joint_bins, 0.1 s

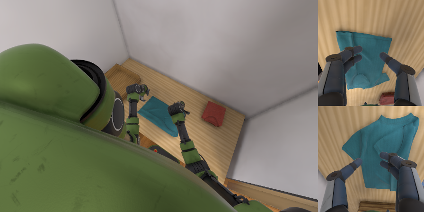R joints -48 8 91 -35 -69 -127, 466 103 150, 10 0 -99, -99 1 -10, 40, tips 0 -29 145, 12 28 146, -12 28 146. L joints 35 -8 109 28 -64 140, 440 411 150, 10 0 -99, 99 -1 10, 40, tips 0 29 145, 12 -28 147, -12 -28 147. Torso joints 774. Base. Camera 85 37 960, 38 25 -89, 55 -84 0

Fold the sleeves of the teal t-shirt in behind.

132 138 117 132 130 124 82 128 128 128 128 128 128 128 128 128 123 135 123 122 126 135 82 128 128 128 128 128 128 128 128 128 128 128 128 128
